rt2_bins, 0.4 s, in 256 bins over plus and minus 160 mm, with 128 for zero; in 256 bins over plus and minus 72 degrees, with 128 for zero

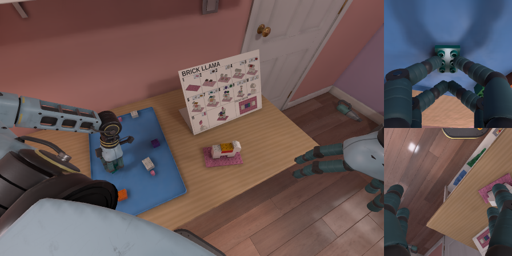R 360 -160 320, 0 0 -100, 0 100 0, 112, tips 19 -66 131, 19 66 131, -19 66 131, -19 -66 131. L 213 458 29, -32 10 -94, -30 -95 0, 13, tips 19 14 131, 19 -15 131, -19 -5 127, -19 5 127. Base. Camera 118 36 644, 54 30 -79, 48 -88 0

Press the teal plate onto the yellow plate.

0 128 128 128 128 128 128 0 128 128 128 128 128 128 128 128 128 128 128 128 130 125 149 128 128 131 255 128 126 126 128 130 125 128 129 127 128 127 127 128 128 128
